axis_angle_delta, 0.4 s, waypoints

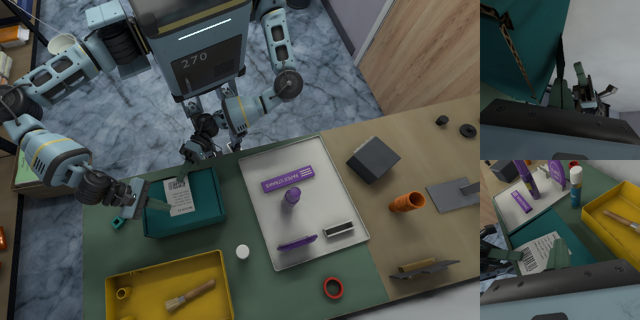R 497 -337 186, 45 61 -65, 80 -60 0, 0. L 416 -267 148, 63 -77 -11, 13 -3 99, 0. Base. Camera 742 -179 940, -34 14 -93, 45 89 -3

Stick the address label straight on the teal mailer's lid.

right position: 0.4 2.8 -4.3; rotation: 0.11 -0.01 -0.99 0.3
left position: -0.1 0.0 -0.7; gripper: 0.0
base: 0.0 0.0 0.0
